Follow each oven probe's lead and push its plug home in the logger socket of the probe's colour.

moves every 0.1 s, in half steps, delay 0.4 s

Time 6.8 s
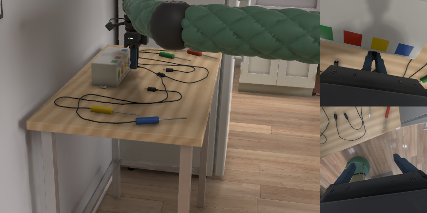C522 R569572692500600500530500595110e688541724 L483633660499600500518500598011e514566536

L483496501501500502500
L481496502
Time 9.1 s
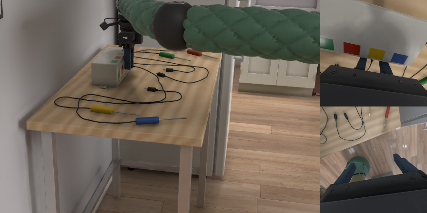C522 R569572692500600500530500595110e688541724 L479633661500600500517500598032e515566539

hold
L507482496
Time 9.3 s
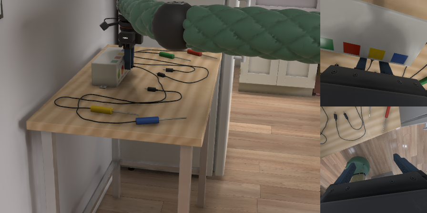C522 R569572692500600500530500595110e688541724 L479633661499600500517500598032e515566539

L516466495500502500500e506488513
L530460496500510500500e504482507
L542464497500520500500
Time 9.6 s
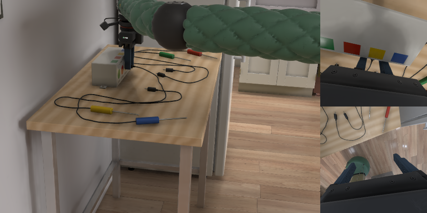C522 R569572692500600500530500595110e688542724 L479633661499600500517500598032e515566539

L554478500500528500500
L558486502500532500500
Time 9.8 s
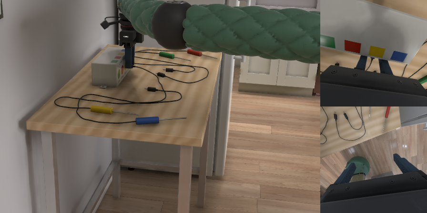C522 R569572692500600500530500595110e688541724 L480630660499600500518500598032e515564538

L561500502500534500500
L558502502500534497500
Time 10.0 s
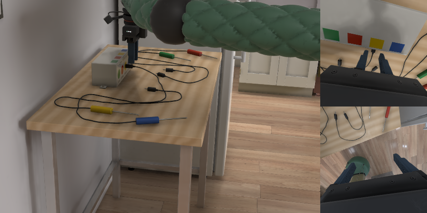C522 R569573692500600500530500595110e688543724 L485627660499600500525500597032e514562536

L558508502500534497500e507512512
L555514501500532500500
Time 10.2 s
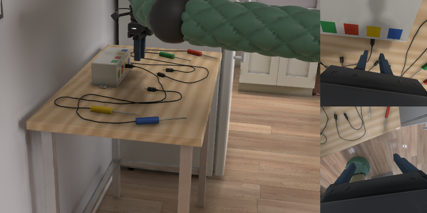C522 R569572692500600500530500595110e688542724 L491625661499600500536500593032e513561535

L544518500500528500500
L530520499499520498500
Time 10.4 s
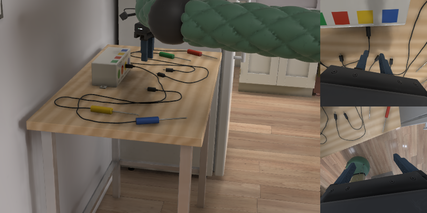C522 R569572692500600500530500595110e688542724 L497626661499600500548500588032e513562535

L516510497500512500500
L506500498
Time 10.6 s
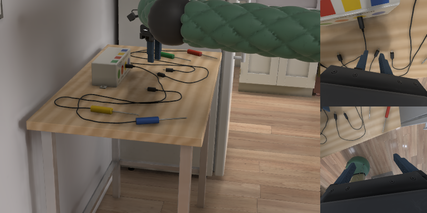C522 R569572692500600500530500595110e688542724 L502627661500600500556500583032e513562535

hold
hold
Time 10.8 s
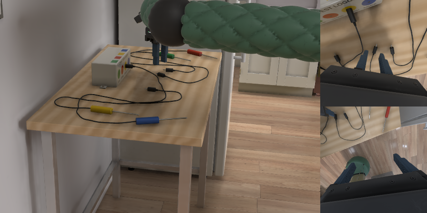C522 R569572692500600500530500595110e688542724 L506630662500600500565500576032e513564535

L500512497
L500528497
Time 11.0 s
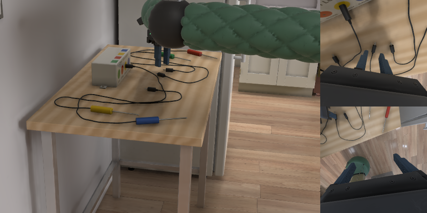C522 R569572692500600500530500595110e688541724 L507630662500600500567500575032e513564535

L502536499
L502534499
L502528499e510520515
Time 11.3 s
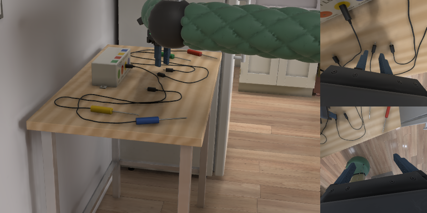C522 R569572692500600500530500595110e688541724 L507630662500600500567500575032e513565535

L502516499
hold
